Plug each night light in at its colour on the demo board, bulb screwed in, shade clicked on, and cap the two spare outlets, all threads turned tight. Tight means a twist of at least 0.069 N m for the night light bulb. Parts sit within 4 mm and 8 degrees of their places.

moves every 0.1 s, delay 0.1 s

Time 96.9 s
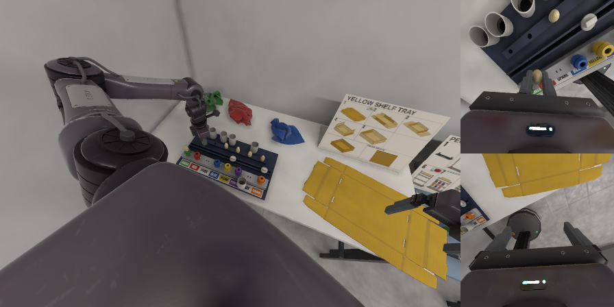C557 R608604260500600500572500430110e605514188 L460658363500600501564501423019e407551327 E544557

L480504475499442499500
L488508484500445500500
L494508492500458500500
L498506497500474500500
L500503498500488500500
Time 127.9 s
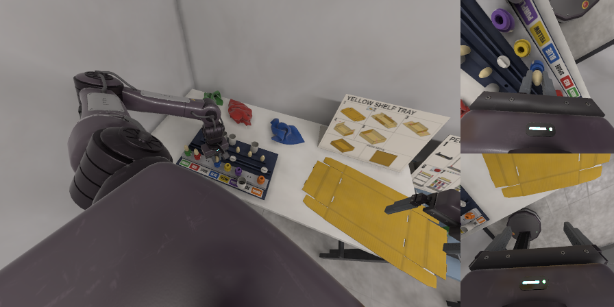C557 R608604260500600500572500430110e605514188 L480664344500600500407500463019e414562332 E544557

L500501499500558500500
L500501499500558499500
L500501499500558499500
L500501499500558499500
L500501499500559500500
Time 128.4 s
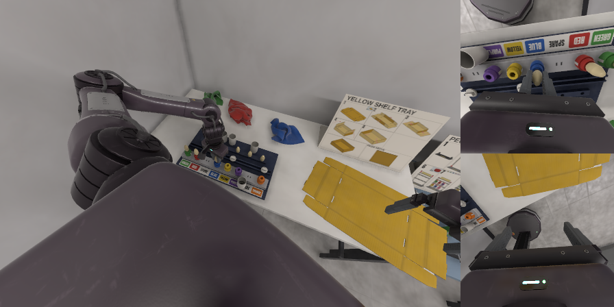C557 R608604260500600500572500430110e605514188 L480664344500600500433500575019e415562333 E544557

L500501499500559500500
L500501499500558499500
L500501499500558499500
L500501498500557500500
L500501498500551500500
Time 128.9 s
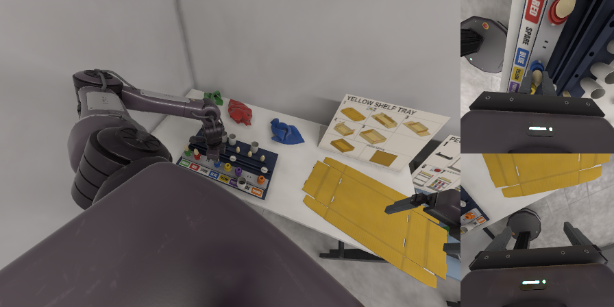C557 R608604260500600500572500430110e605514188 L480664345500600500526500596019e414561333 E544557

L500501498499542500500
L500500498499524500500
L500500498500508500500
hold
hold
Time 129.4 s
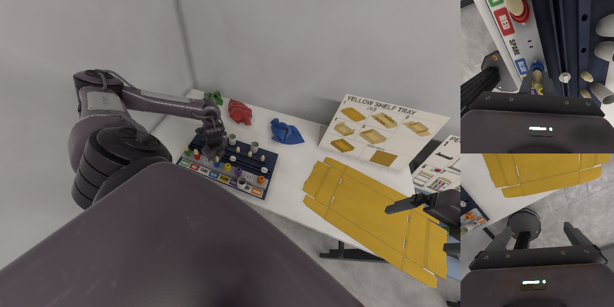C557 R608604260500600500572500430110e605514188 L480664344500600501569500572019e415562332 E544557

L500500498500500500512
hold
hold
hold
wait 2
L500499499500487500500
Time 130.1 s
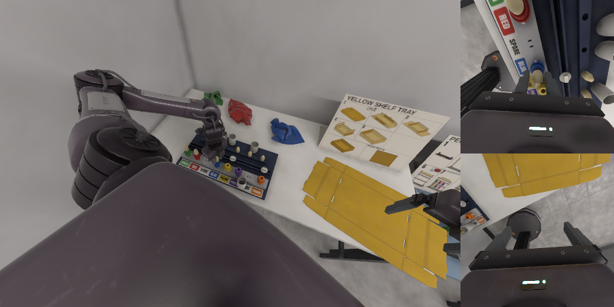C557 R608604260500600500572500430110e605514188 L480664344500600500569500572031e415562332 E544557

L500498499500464500500
L500498499500448500500
L500498499500443499500
L499499499500442499500
L499499499500442500500
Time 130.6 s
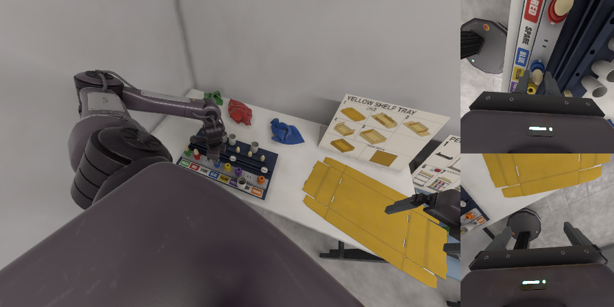C557 R608604260500600500572500430110e605514188 L480664344500600500496500600031e414562332 E544557

L500499499500442501500
L500500499500442500500
L500499499501442500500
L499499499500442500500e502500501
L500500499500442500500
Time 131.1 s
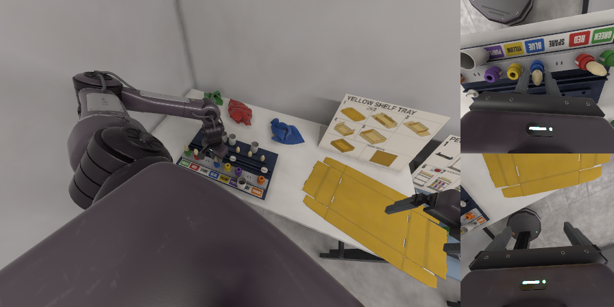C557 R608604260500600500572500430110e605514188 L480664344500600500409500541031e414562332 E544557

L500499499500442500500
L500499498500443500500
L500499499500443500500
L500500499500442500500
L500499499500442500500
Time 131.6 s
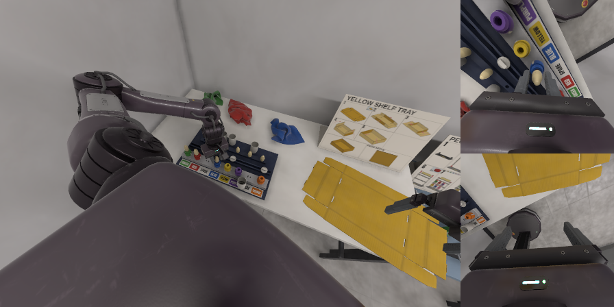C557 R608604260500600500572500430110e605515188 L480664344500600500423500437031e414563332 E544557

L499499499500442500500
L499499499500442500500
L499499499500443500500
L500499499500443500500
L500499499500447500500e503501502
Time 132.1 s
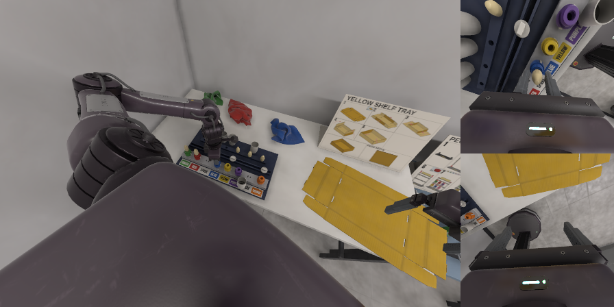C557 R608604260500600500572500430110e605515188 L480664344500600500511500401031e414563331 E544557

L499500498500455500500
L500499499500470500469
L500499499499487500500
L500499499
hold
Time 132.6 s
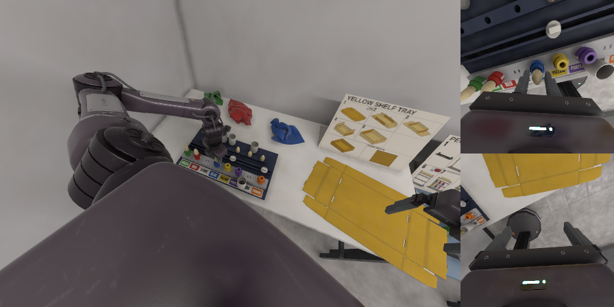C557 R608604260500600500572500430110e605514188 L480664344500600500572500431021e414563332 E544557

hold
hold
L500500499501513500500
L500500499501537500500
L500500499500553500500
